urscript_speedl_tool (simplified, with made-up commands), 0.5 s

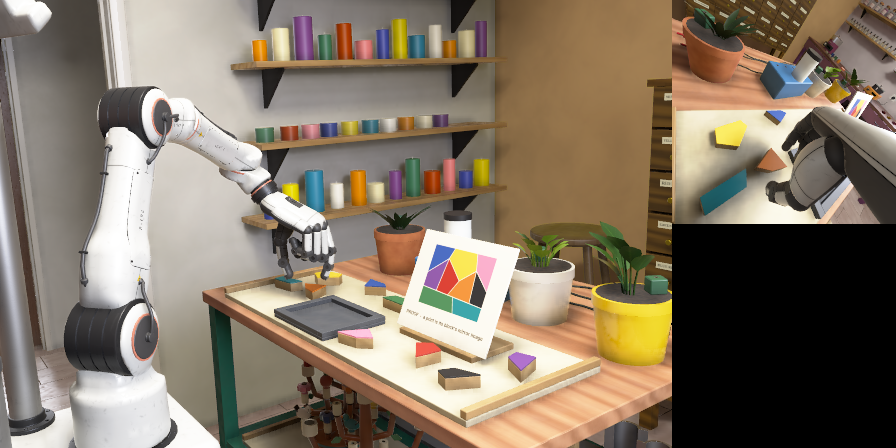R -85 410 1513, 0 100 1, 97 0 -23, 40, tips 21 24 177, 22 109 178, 9 62 106, -14 57 94, -30 56 85. Base. Camera 483, -1 20 98, 100 4 0

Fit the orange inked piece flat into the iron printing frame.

speedl(in_tool([0.007, 0.019, -0.001, 0.00, 0.01, 0.03]), a=5)
rq_move(179)
set_thumb([0.000, 0.000, 0.000])
set_index([0.000, 0.000, 0.000])
set_middle([0.000, 0.000, 0.000])
set_ring([0.000, 0.000, 0.000])
set_little([0.000, 0.000, 0.000])
set_base([0.000, 0.000, 0.000])
